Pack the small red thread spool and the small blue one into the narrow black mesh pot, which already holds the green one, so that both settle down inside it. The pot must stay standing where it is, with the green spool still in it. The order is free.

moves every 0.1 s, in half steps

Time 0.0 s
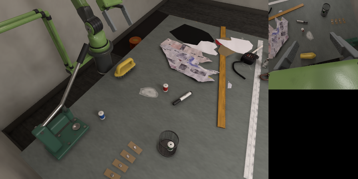C550 R482603434542575448442478421104

R500500500500500500460
R508512497502496499460
R522528493501490497460
R540550488502484496460
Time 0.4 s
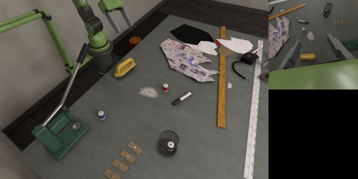C550 R486607433545574451446479419077

R554566484504478495472
R555570481504476495500
R549562483503480493500
R541552486503484493500
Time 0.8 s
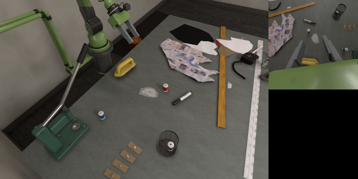C550 R496621430554574461458484411056

R534544490502486496500
R530538490502486496500
R528536492502486496500
R530538490502486496500
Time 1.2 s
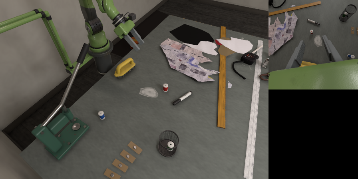C550 R503630428560574468467486407056

R534540490502486496500
R540548488502484496500
R547558484502480496500
R552566481504476495500
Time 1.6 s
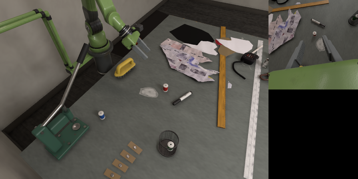C550 R511641425565573478478490403056

R556572480504474495500
R559578481507474496500
R559580481507474496500
R561582480507472496500
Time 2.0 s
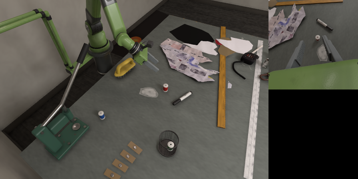C550 R524658421570571494497495400056

R562582482507472496500
R554576484505474497500
R543562486505478497500
R531546489503484498500
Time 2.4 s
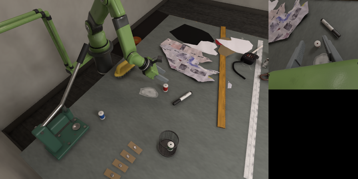C550 R534673417571570509514499401056

R522530493502488499500
R512518497502494499500
R506508498
R502502499500500500500
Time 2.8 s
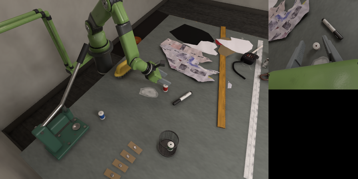C550 R537676417571569513518500402056

hold
hold
hold
hold
R502516499
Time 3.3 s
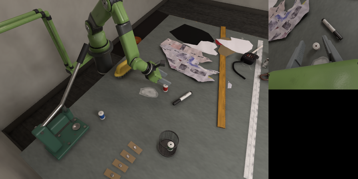C550 R537676417571569513518500402056

R503534498
R503544498
R502540499500500500484
R500530500
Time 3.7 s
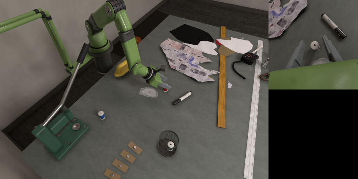C550 R537685416571569513518500402056

R499520498
R499510498
hold
hold
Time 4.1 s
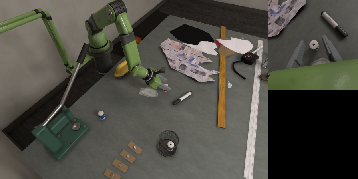C550 R537686416571569513518500402053

R500500500
R500502500500500500472
hold
hold
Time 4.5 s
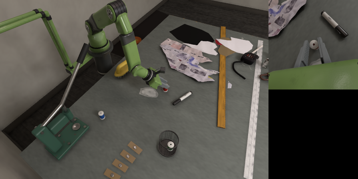C550 R537687416571569513518500402027

hold
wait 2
R500500500500500500490
hold
hold
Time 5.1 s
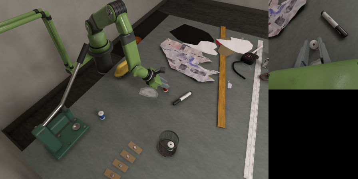C550 R537687416571569513518500402027

hold
hold
R501480490500504500500
R499456477499510503500
R496434460499520506500
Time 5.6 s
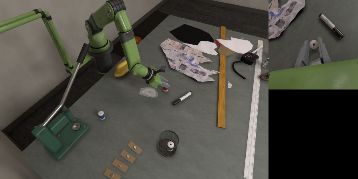C550 R537682414571570510515500401027

R495420444500532507500
R492420429500538507500
R492426417498540508500
R490442407498538508500
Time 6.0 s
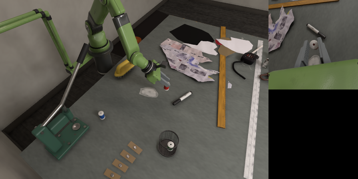C550 R536666400567574493490499401027

R489452398500538507500
R488468393500540507500
R487478392501540509500
R487488394503538508500
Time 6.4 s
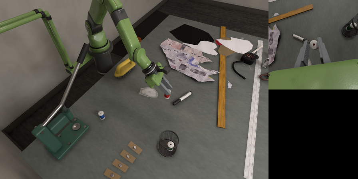C550 R533659378558578475463498407027

R486496397502538506500
R487502399502536506500
R487504399504536507500
R486504397504538507500
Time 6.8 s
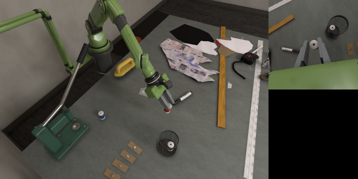C550 R531658356546581464441498419027

R486504393504538507500
R484504398503536505500
R484504405503534505500
R490504428503526505500
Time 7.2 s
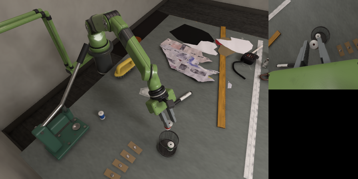C550 R528659335532584456422497437027

R493502452502518503500
R496500472500512500500
R496500483500506500500
R499500491
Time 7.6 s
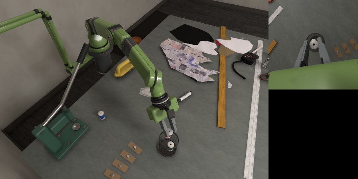C550 R526659328527585454417497445027

hold
hold
hold
R500500500500502500500
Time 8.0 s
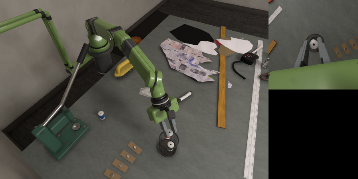C550 R526659327527585454417496445027

hold
hold
R498514504502502503500
R495530508507504507500
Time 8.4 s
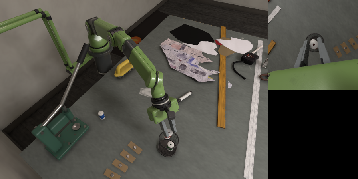C550 R526661328524586455416496446027

R497546507507504507500
R496554505505502504500
R498554504
R498546501503500501500
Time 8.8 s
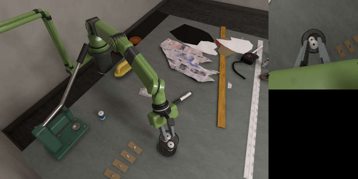C550 R525672329521588457415495448027

R498536501
R500526500
R500516500
R500512500
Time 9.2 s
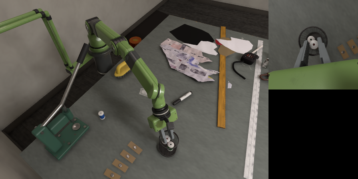C550 R525677329521588458415495447027

R500506500
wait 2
R500500500500500500514
R500500500500500500503
hold
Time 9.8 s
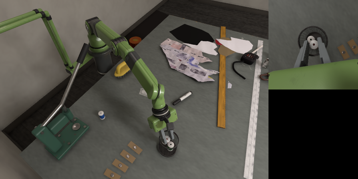C550 R525678329521588458415496448027

hold
hold
hold
hold
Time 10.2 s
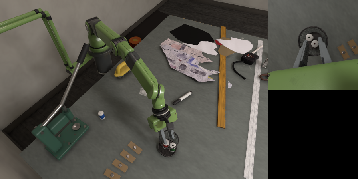C550 R525678329521588458415496448030

hold
R500478500
R503452501498500497500
R522432505494498487500
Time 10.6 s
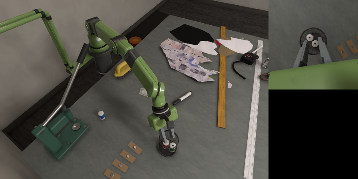C550 R526673329522588457415496447030

R536430515496496479500
R529446538504500473500
R506468558512506471526
R484490560515514471500
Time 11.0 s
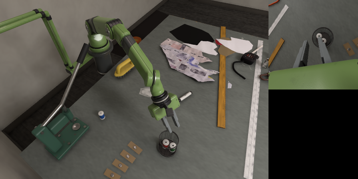C550 R531662336537583459415512448030

R470504553513522472500
R457516540509528477500
R445518526505532482500
R436518515503536486500
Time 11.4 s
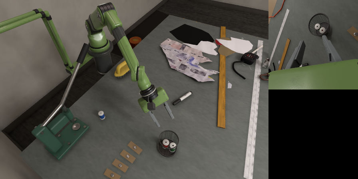C550 R522664344543579456411530466056

R427516512501538490500
R420514509500540496500
R416512506500540500500
R408512509501538502500
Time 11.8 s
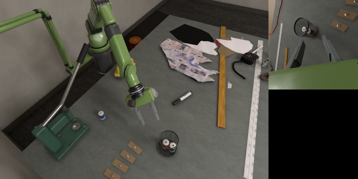C550 R506666346532577445406534492056

R403514512500538504500
R399514517501538509500
R397514521502538511500
R396512527503538512500
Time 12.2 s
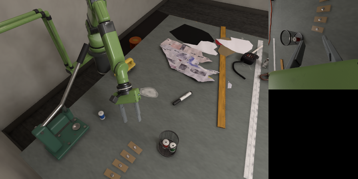C550 R485668349513578439406530518056

R393514533504538514500
R393514540505536516500
R397518547508536516500
R401520554512534519500
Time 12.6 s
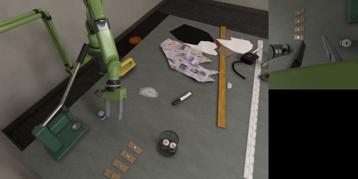C550 R463671357489581442412519543056

R406522558512532519500
R423522554513526516500
R441522545511520514500
R461520532509514511500
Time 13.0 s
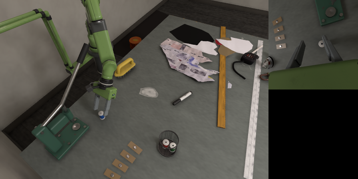C550 R446675368469583453421505561056

R476514522507510507500
R489506512
R498504504501502502500
R500502500
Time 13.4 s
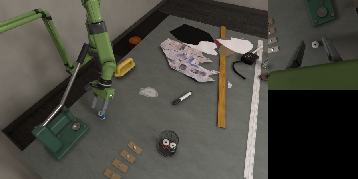C550 R443678371464583457423500564056

hold
hold
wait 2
R500516500
R501532502
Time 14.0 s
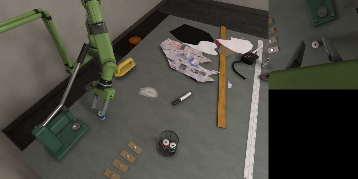C550 R443679371464583457423500564056

R501540502
R501536502500500500485
R500528500
R500518500
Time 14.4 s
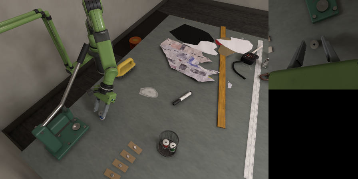C550 R443686371464583457424500564044

R500508500
hold
hold
R500500500500500500479
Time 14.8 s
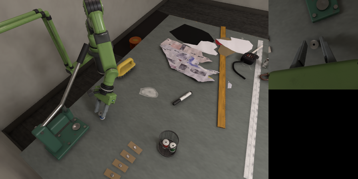C550 R443687371464583457423500564041

R500502500
hold
hold
hold
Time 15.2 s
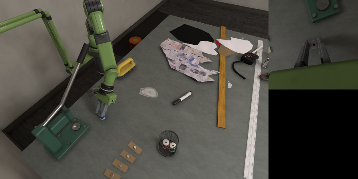C550 R443687371464583457423500564027

hold
hold
R500500500500500500490
hold
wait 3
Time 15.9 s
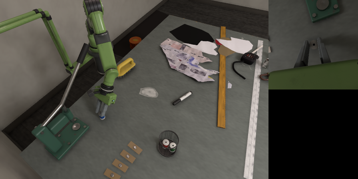C550 R443687371464583457423500564027

R508480495500498500500
R519458488498496501500
R533434481498492504500
R545418474494486506500
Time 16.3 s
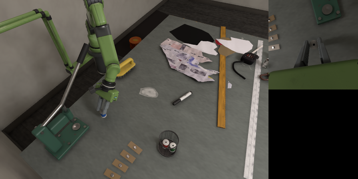C550 R448677368464581454421500561027

R558416465493484504500
R567426459493484504500
R578438455494482506500
R583450451492482505500
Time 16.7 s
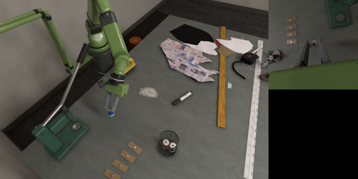C550 R463662360468578446414499551027

R590464447492484505500
R591476446492484505500
R595486444491482504500
R596494443491482504500
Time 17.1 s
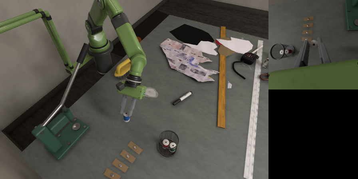C550 R483658348472573438408499540027

R595498444492482503500
R596500443492482503500
R595500444491484504500
R597502444489484502500
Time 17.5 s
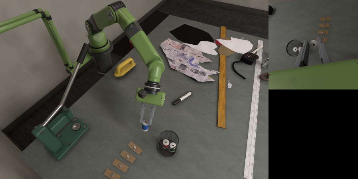C550 R503658337477569431404498529027

R595502444489482502500
R591502446491482501500
R574500457494486502500
R555500467494490502500
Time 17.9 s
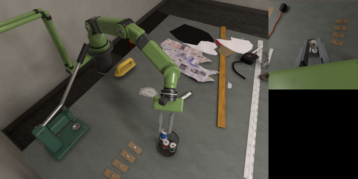C550 R520658327484565426402497519027

R534500478496494500500
R519500488497496499500
R508500495
R503502498
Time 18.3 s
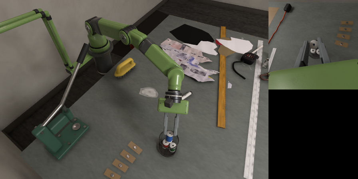C550 R524658325486564424401498516027

R501500497
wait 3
R500500500
hold
hold
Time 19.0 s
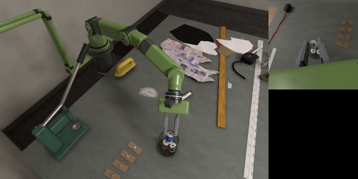C550 R524658324486564424401498517027

R499514498
R498530497
R500546496
R500552496
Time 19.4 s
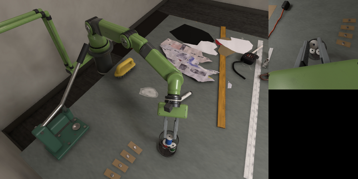C550 R524665324486564425401498517027

R500552496
R498546497
R499538498
R500530500
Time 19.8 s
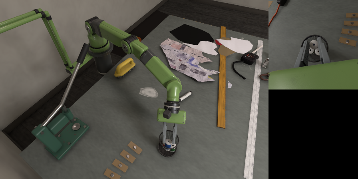C550 R523674323486564424401498517027

R501522502
R501514502
R500506500
hold
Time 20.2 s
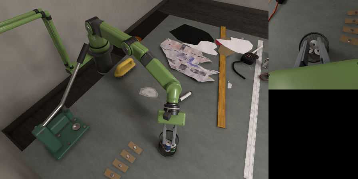C550 R523677323486564424401498517027

hold
hold
R500500500500500500515
R500500500500500500503
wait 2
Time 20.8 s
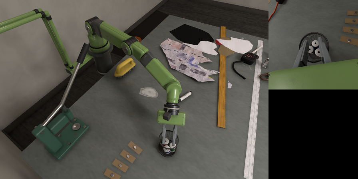C550 R523677323486564424401498517030

hold
hold
hold
hold
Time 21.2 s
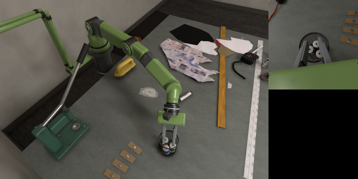C550 R523677323486564424401498517030

hold
R501478502
R502452506
R500422512
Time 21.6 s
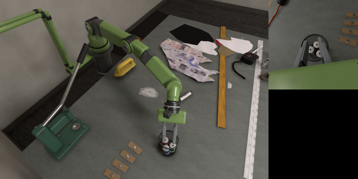C550 R524672324486564424401498516030

R496404519
R487394532
R479404542500502500540
R478420540500502500540
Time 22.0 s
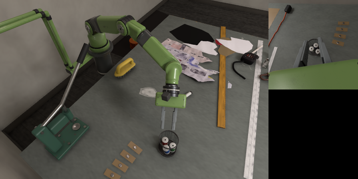C550 R521651330486564424401498517030

R481440536500500500540
R486460526500500500540
R490474518500500500533
R494488509
